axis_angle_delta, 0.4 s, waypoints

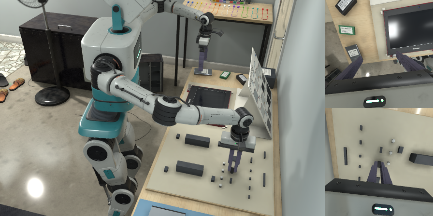R 576 -318 37, 0 0 -100, -98 17 0, 12. L 452 382 149, 0 0 -100, -17 -98 0, 128. Base. Camera 359 -1287 1003, -6 81 -58, 100 9 1

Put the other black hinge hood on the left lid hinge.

right position: 0.0 0.2 1.8; rotation: 0.06 -0.42 0.90 0.5; gripper: 0.9
left rotation: -1.00 -0.07 -0.02 0.3
base: 0.0 0.0 0.0
